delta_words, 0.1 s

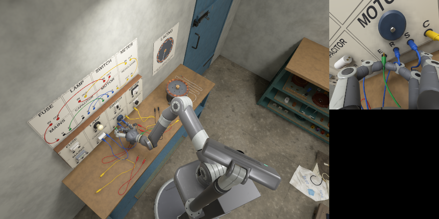R -237 1440 711, -87 22 43, 47 62 63, 4, tips 0 -15 159, 30 94 176, 0 12 162, -30 95 176. Base. Camera 2381, 6 85 53, 100 -7 0

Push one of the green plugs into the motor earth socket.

R up 2 away 1 tipaway 4 cw 5 tipleft 5 close 4t500514491i500499500m500479486r500499501 B500500500
